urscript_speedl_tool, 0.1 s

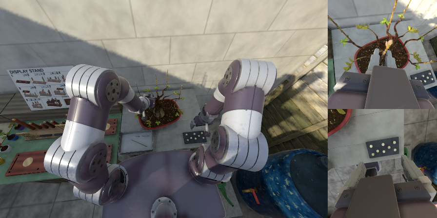R 225 685 328, 3 99 13, 99 -5 14, 94. L -81 596 471, 19 68 71, 96 1 -27, 18. Base. Camera 893, 0 83 55, 100 0 0

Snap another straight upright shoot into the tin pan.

speedl(in_tool([0.000, 0.000, 0.000, 0.00, 0.00, 0.00]), a=5) # right
rq_move(0) # right
speedl(in_tool([0.005, -0.005, -0.005, 0.00, 0.00, 0.00]), a=5) # left
rq_move(205) # left
set_base([0.000, 0.000, 0.00])
